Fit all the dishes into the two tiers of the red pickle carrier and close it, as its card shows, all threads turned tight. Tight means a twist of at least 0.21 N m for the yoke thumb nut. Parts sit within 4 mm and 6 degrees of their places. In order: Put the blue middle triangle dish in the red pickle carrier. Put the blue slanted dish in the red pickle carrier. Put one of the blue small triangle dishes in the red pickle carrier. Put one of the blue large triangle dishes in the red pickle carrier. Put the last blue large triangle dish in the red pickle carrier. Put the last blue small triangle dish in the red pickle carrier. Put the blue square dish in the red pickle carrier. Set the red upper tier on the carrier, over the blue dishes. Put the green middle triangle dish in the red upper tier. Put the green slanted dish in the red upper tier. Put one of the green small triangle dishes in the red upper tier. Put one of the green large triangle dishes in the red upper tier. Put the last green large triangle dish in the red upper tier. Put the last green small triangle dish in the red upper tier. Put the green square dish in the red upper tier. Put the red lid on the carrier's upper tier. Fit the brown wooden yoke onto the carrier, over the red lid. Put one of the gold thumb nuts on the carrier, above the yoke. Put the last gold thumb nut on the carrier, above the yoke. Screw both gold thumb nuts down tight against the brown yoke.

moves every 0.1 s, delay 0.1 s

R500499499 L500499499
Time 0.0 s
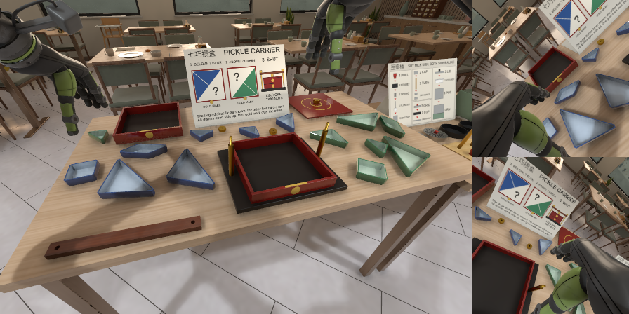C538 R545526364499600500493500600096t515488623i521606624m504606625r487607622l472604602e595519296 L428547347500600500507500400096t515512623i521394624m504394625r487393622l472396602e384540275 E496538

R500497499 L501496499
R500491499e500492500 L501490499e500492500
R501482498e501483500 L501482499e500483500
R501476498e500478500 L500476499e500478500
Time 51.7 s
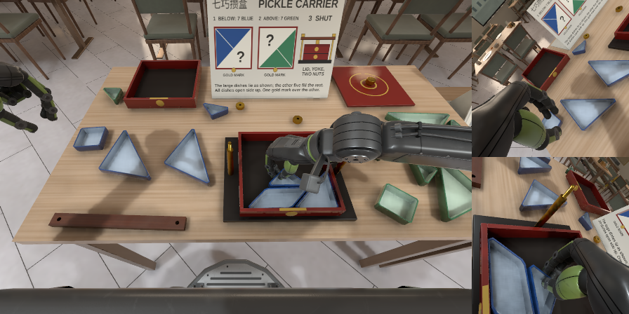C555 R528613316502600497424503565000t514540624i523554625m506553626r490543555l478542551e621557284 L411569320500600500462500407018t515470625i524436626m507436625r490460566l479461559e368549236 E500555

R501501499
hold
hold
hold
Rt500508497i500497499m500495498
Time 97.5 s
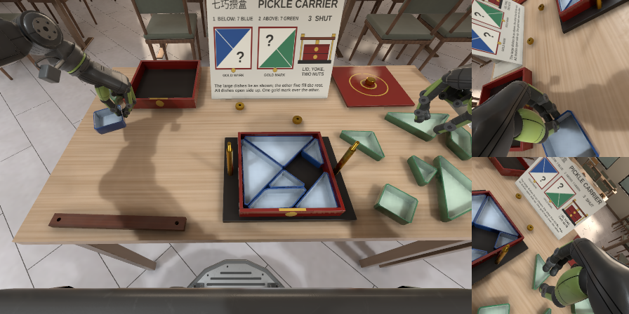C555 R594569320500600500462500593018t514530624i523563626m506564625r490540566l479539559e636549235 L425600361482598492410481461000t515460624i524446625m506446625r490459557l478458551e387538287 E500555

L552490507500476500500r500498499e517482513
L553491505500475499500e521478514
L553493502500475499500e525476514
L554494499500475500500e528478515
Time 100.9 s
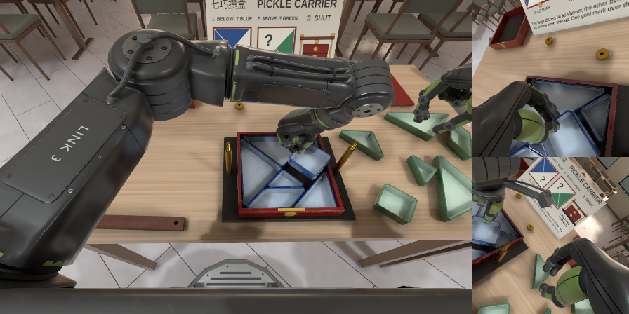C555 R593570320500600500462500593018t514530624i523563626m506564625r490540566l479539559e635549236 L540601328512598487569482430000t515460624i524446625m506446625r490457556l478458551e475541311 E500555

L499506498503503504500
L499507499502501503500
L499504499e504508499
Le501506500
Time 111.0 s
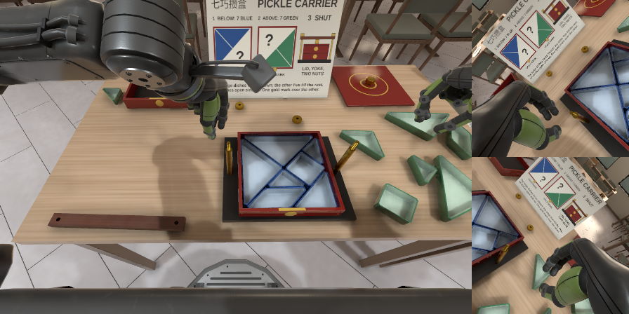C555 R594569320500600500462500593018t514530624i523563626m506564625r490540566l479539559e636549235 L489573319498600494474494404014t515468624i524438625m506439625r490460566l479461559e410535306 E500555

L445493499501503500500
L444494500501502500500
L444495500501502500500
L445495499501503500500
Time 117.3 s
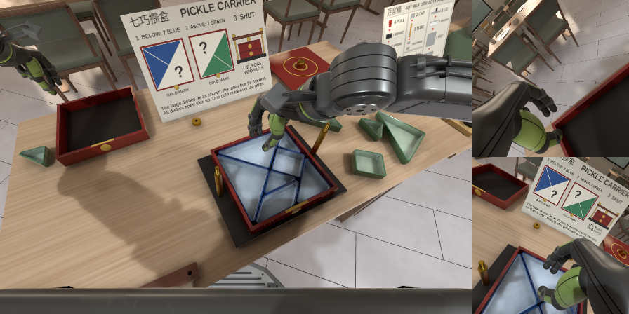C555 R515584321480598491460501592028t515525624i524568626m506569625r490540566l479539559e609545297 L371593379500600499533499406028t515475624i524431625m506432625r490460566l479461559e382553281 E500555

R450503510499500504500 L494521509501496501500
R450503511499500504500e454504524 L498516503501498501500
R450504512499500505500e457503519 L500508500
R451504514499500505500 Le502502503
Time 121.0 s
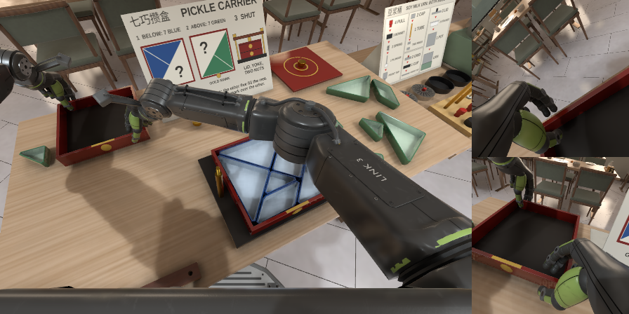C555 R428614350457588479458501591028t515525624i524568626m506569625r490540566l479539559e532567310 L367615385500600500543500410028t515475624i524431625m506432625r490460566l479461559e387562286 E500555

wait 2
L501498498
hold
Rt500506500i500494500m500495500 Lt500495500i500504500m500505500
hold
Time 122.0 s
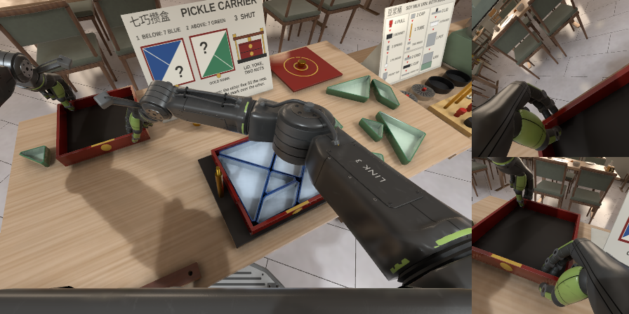C555 R428614350457588479458501591014t515532625i524560626m506562625r490540566l479539559e532568309 L367615385500600500543500410017t515469624i524436625m506438625r490460566l479461559e387562287 E500555

Rt499505500i499498499m500495500 Lt500496500i500505500m500505500
Rt499505500m500495500 Lt500496500i500505500m500505500
Rt500503500m500494500 Lt500496500i500505500m500503500
Rt501506498i499494499m500497498 Lt500498500i500505500m500500499
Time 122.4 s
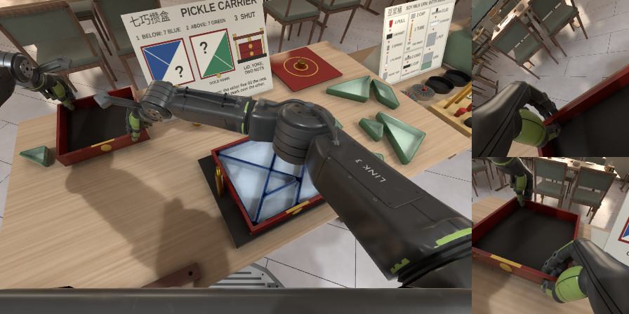C555 R428614350457588479458501591006t515536625i524557626m506557626r490540566l479539559e532568309 L367615385500600500543500410006t515464624i524442625m506443626r490460566l479461559e387562286 E500555

Rt502513495i499490497m499494496r500500497l500501498 Lt500497499i500501499m500503498
Rt502520492i498488496m499491494l501500497 Lt501489496i499504498m499507497r500499498l500499499
Rt502520492r500500497l501500497 Lt502482493i498508496m499510496r500500497l501500497
Rt502520492i497488496r500500497l501500498 Lt502480492i498509496m499510495l501500497
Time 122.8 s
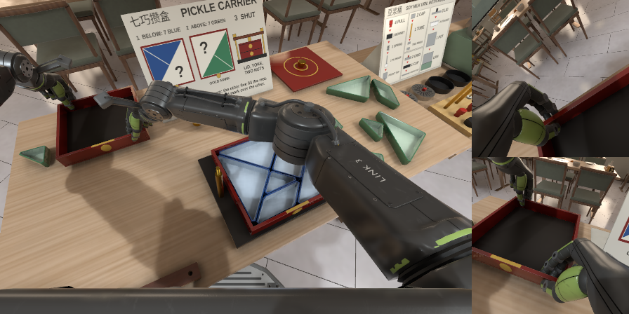C555 R428614350457588479458501591003t515537624i524555626m506555625r490540564l479539557e532568309 L367615385500600500543500410004t515464624i524444625m506444625r490460565l479461559e387562286 E500555

Rr500500497l500500498 Lm499510495r500500497l501500497
Rr500500497l500500498 Lr500500497
Ll500500498
Rr500501497l500501498 Lr500500497l500500498
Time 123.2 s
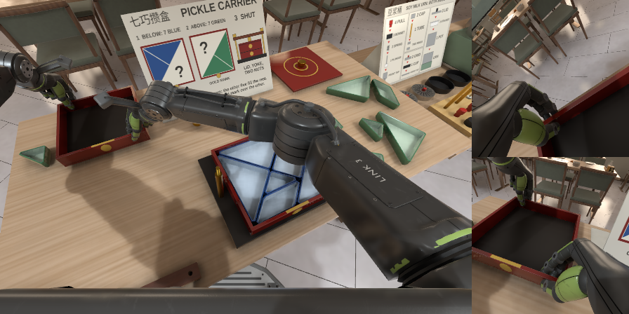C555 R428614350457588479458501591003t515537624i524555626m506555625r490540560l479539554e532568309 L367615385500600500543500410003t515462624i524445625m505445625r491460561l479461555e387562286 E500555

hold
R501498499 L501497499r499499497l500499498
R502493499r499501498l500501499 L501492499
R502483498 L502482499e500492501
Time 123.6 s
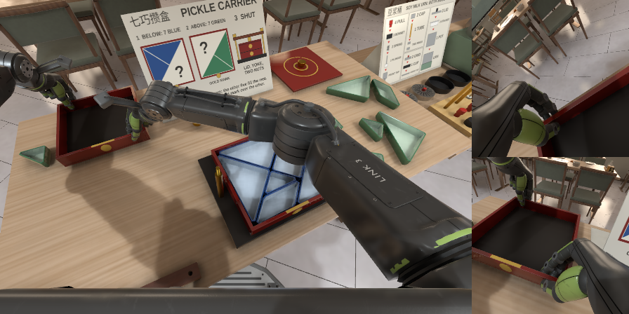C555 R428614350457588479458501591003t515537624i524555626m506555625r490541558l479540552e532568309 L367615385500600499543500410003t515463624i524445625m505445625r490459558l479460553e387562286 E500555

R502472498 L502472498r500499499l500499499e498487500
R503463497r500502499l500501499 L503463496
R505460494e503477505 L505459494
R508456490e509468506 L508455491r500499499l500499499
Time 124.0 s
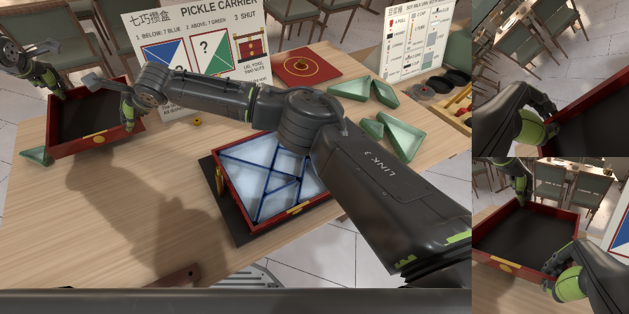C555 R428602349457588479458501591003t515537624i524554626m506555625r490543556l478542551e533563311 L368603384500600500543500410003t515463624i524445625m505445625r490459557l478459552e386557285 E500555

R512456486 L512455487
R516458482 L515457482
R519462478e520466504 L519461478
R523465475e523462503 L523464475
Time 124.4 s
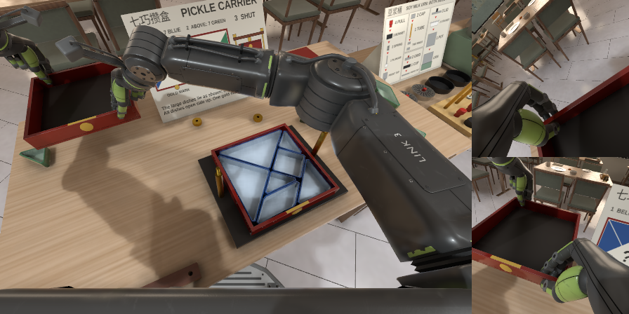C555 R433584343457588480458500591003t515537624i524555626m506555625r490543556l478542551e540551314 L373585378499600500543500410003t515463624i524445625m505445625r490458556l478458551e382551281 E500555

R526468473e526471501 L526468473
R528473472 L528472473
R530476473 L530475473499500499500
R532477472 L533477472
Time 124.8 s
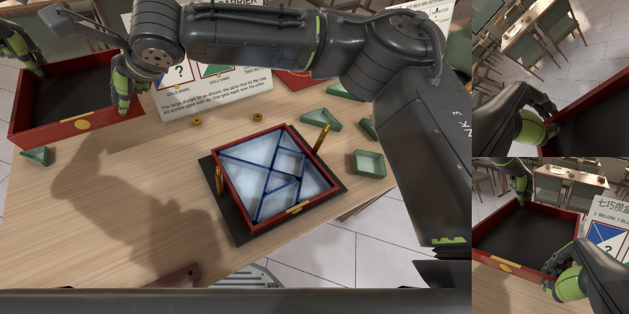C555 R444571332457588480458500591003t515537624i524555626m506555625r490543556l478542551e552537315 L384572367499600500543501410003t515463624i524445625m505445625r490458556l478458551e378548274 E500555

R534480472 L534480473
R535482472 L536481473e498494495
R536484473 L537483474e499493497
R537486475e530497495 L538485475e501494500
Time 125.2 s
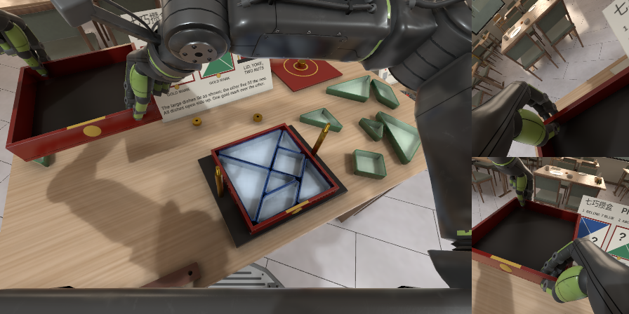C555 R459564320457588480458500591003t515537624i524555626m506555625r490543556l478542551e566532314 L398564355500600500543501410003t515463624i524445625m505445625r490458556l478458551e376546270 E500555

R538488475 L539487475e502496504
R540488476499500500500 L541488477e504495508
R540489478 L542489478e506494512
R542490479 L544490479e509491516
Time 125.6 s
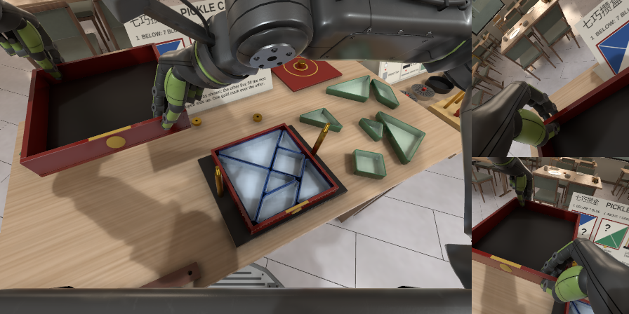C555 R475559310456588480458500591003t515537624i524555626m506555625r490543556l478542551e581531310 L415559345500600501543501410003t515463624i524445625m505445625r490458556l478458551e376543271 E500555

R542492480 L544491481
R543493481 L545492482e514487521
R544493484 L546494484e516480520
R544494486 L546495486e518471517
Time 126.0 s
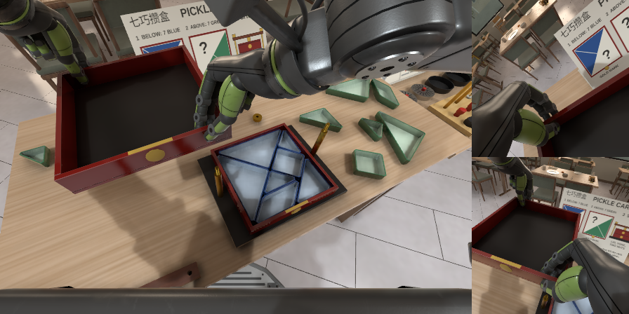C555 R494556302456588480458500591003t515537624i524554626m506555625r490543556l478542551e598531302 L433557337500600501543501410003t515463624i524445625m505445625r490458556l478458551e381539278 E500555

R545496487i497488495m500493497 L547495487e521466516
R546498489 L547496489e526462515
R546499492 L547498492e530461514
R546500494 L547500494e533466515
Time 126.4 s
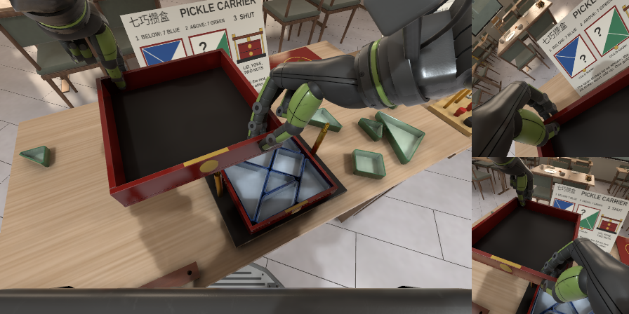C555 R513555297457588480458500591003t515537624i523554626m506555625r490543556l478542551e616535287 L453556332500600500543501410003t514463624i524445625m505445625r490458556l478458551e390524286 E500555

R545502497 L546502497e537472517
R545505500 L546504499e540475516
R544508503 L544507502e540483518
R543512506 L543512505e540493521
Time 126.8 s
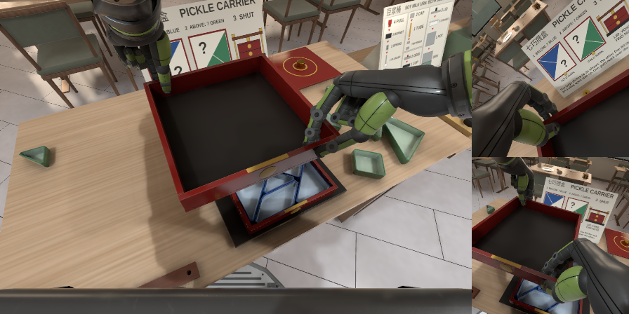C555 R533557296457588480458500591003t515536624i523554626m506555625r490543556l478542551e631543264 L473558332499600500543501410003t514463624i524445625m505445625r490458556l478458551e406511293 E500555

R539517508 L539518507e538502521
R533525509 L533526509t502481492i498509497m501510496r500499500e534508520
R525532509500499500500 L525532509e527513518
R516538507 L516538507e520517516
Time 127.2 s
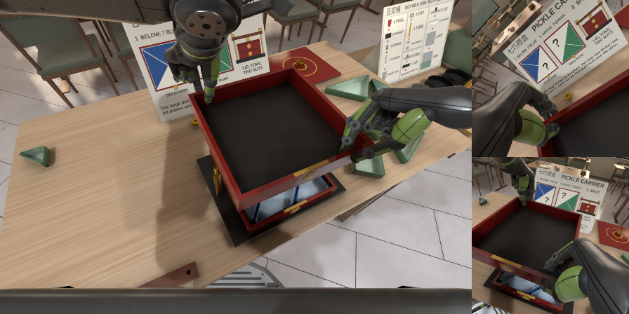C555 R549567300457588480458500591003t515536624i523554626m506554625r490543556l478542551e635548241 L489568335499600500543500410003t515462624i524445625m507444626r490457556l478458551e422511302 E500555

R510542505 L510542504e514521515
R504541502 L504541501m498509496e510520512
R501538500 L501538499e507518510
R500533499t503522491 L500533499e506517508
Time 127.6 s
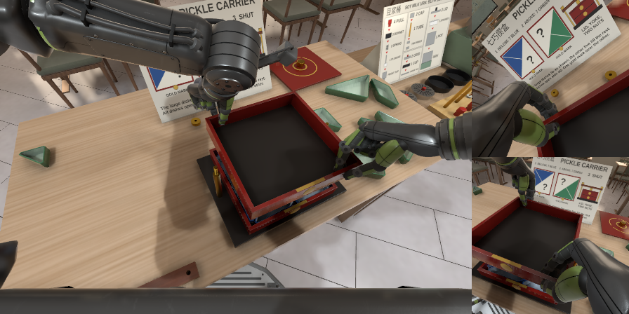C555 R554586302457588479457500591003t515536624i523554626m506554625r490543556l478542551e636548233 L493586337500600500543500410003t515462624i524445625m507444626r490457556l478458551e429519308 E500555

R499527499 L500528499e505515507
R499521499 L499522499
R499514499 L499514499
R499506499 L499506498
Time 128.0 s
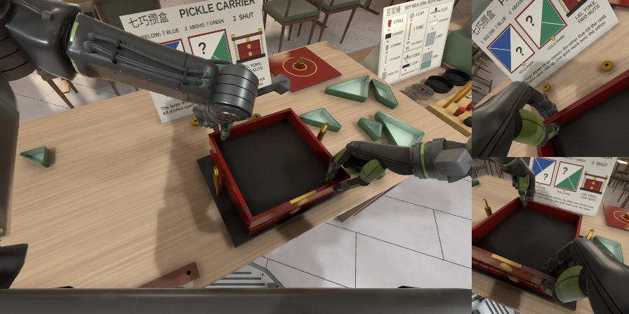C555 R554598302457588480458500591003t515537624i523554626m507554625r490543556l478542551e636548233 L494599337500600500543500410003t514462624i524445625m507444626r490457556l478458551e431526311 E500555

R499500499
hold
L499498499
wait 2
R497499499 L498499500t503481493i497510496m499510495
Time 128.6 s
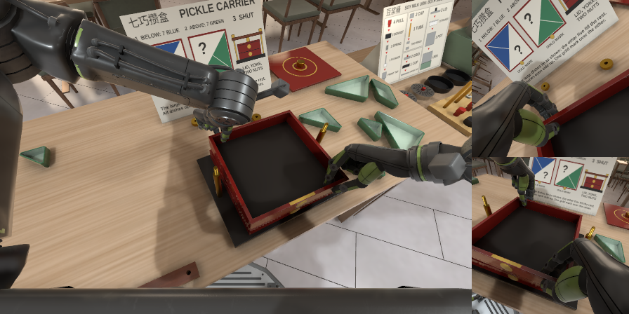C555 R554599302457588480458500591003t515537624i523554626m507554625r490543556l478542551e636549233 L494600337500600500543500410003t514462624i524445625m507444626r490457556l478458551e431527312 E500555

R496499500 L497499500
hold
R498498499500500500500
hold
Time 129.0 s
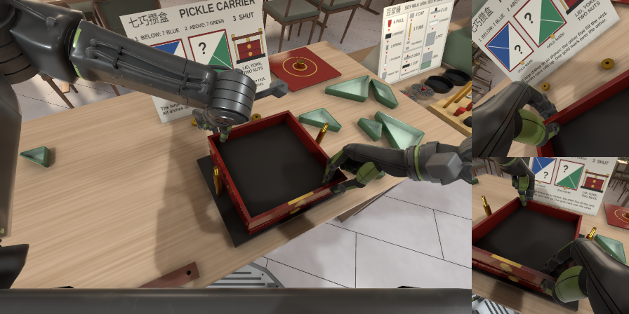C555 R553599303457588480458500591003t515537624i523554626m507554625r490543556l478542551e636549234 L493600338500600500543500410003t514463624i523445625m506445626r490457556l478458551e431527312 E500555

R499498499
R499499500
R500499502500499500500 L499499499500499500500
R500500503500498500500 L498501499500498500500
R500501503 L498502499
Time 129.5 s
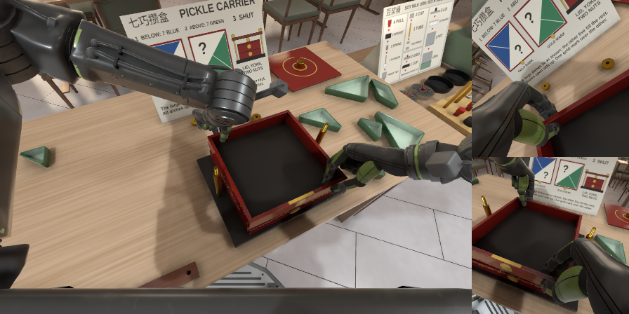C555 R554599303457588479457500590003t515537624i523554626m507554625r490543556l478542551e636549235 L493600338500600500544500410003t514463624i523445625m506445626r490457556l478458551e431527312 E500555

R499503501501499499500 L499502499
R499503499 L499502499
R499503499 L499503499
R499503499 L499503499
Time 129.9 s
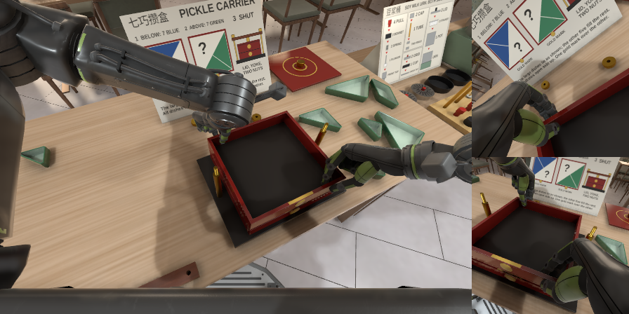C555 R554601304458588480456500590003t515537624i523554626m507554625r490543556l478542551e636549236 L493602338500600500544500410003t514463624i523445625m506445626r490457556l478458551e431528312 E500555

R499503499 L499503499
R499502499 L500503499
R499501499 L499502499
R499500499
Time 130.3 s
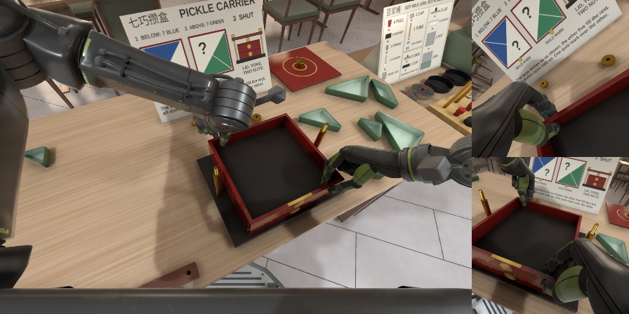C555 R554603304458588480456500590003t515537624i523554626m507554625r490543556l478542551e636549236 L493604338500600500544500410003t514463624i523445625m506445626r490457556l478458551e431530312 E500555

hold
hold
R499500500 L499499499500499500500
R499501500 L499500499i499509496
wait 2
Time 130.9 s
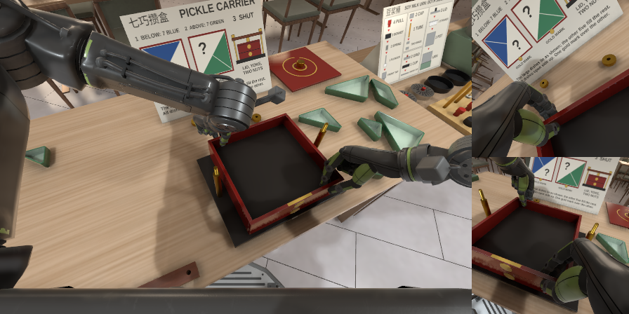C555 R554603304457588480456499590003t515537624i523554626m507554625r490543556l478542551e636550237 L493604338500600500545501411003t514463624i523445625m506445626r490457556l478458551e432530313 E500555

R499499500
hold
hold
R499499499i498489496m499495498
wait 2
R499499500
hold
Rt501515495i498492497m500496498 L500501499t503486495i499506498m500507497
Rt500505498i499498499m500499499 Lt501496499i500502499m500502499
Rt500499500i500501500m500501500 Lt500501500i500499500m500499500
Rt500497500i500504500m500504500 Lt500503500i500497500m499497500
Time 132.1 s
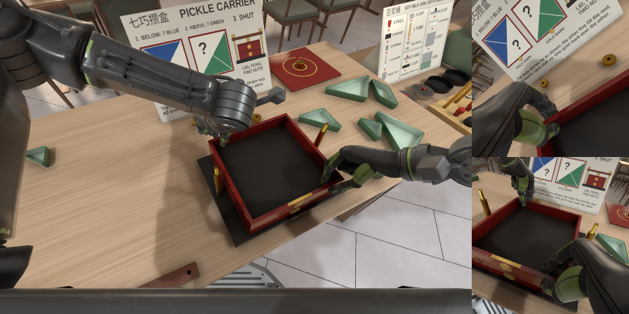C555 R554603304458588480456500590004t515536625i524555626m506555625r490543556l478542551e636550237 L493604338500600500545501411004t514463624i524444625m507444626r490457556l478458551e432530313 E500555

Rt500496500i500507500m500506500 Lt500505500i500495500m500494500
R499499499t500488499i500515499m500512500r500499502l500499501 L499499499t500512500i501487500m500487499r500501502l500501501
Rt500490499i500511499r500498506l501498505 Lt500509500i500490500m500490499r500502506l501502505
Rt500495500i500506500r500498504l500498504 Lm500495500r500501504l500502504
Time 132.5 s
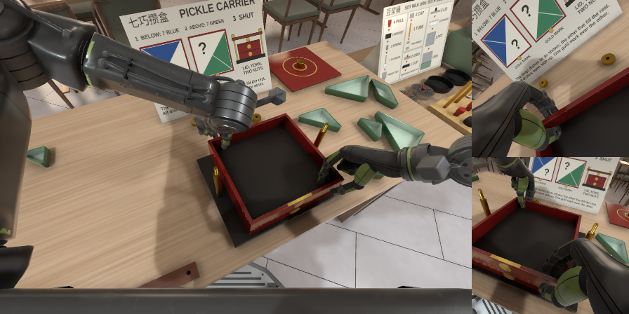C555 R554603304458588480456500590023t515527624i524566626m506565625r490543557l478541552e636550236 L493604338500600500545500411022t514472624i524435625m506434625r490458557l478459551e432530313 E500555

Rr500498506l501499506 Lt501501500r500503504l501501506
Rr500499505 Lr500502504
R499497499l501500504 L499496500l501501504
R500487499r500500502 L497485499501501500500l500500502
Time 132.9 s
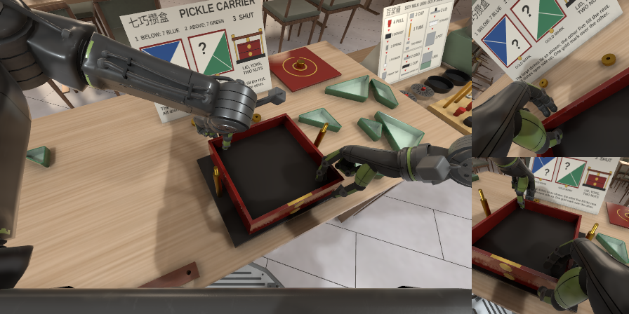C555 R554603304458588480456500590029t515525624i524569626m506568625r490540564l479539558e636550236 L493604338500600500545500411028t515475624i524432625m506431625r490461563l479460558e432530313 E500555

R501475500r500500501 L495473498501502500500r500499501l500500501
R504465501501500498500 L488465496500504500500r500499501
R510459503502500496500 L480460495500506500500r500499501
R518457506503501493500 L470461493500509499500e459479477
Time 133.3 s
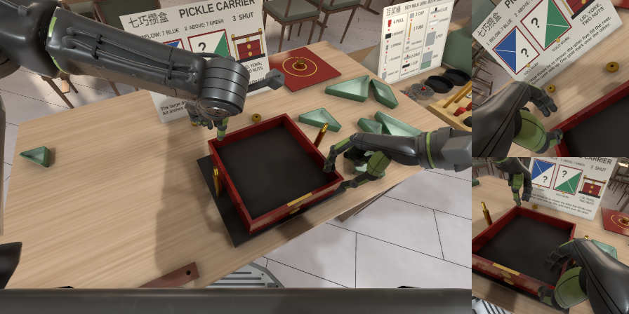C555 R556591305459589481456500590029t515525624i524569626m506568625r490540566l479539560e635549235 L489592337500600501541501409028t515474624i524432625m506432625r490460565l479461560e427525310 E500555

R526458510504502490500 L461464491499512499500
R532465512505502488500 L455471490499514500500
R538473515506502486500 L452477489500515500500
R542480516506502485500 L450481489500516500500
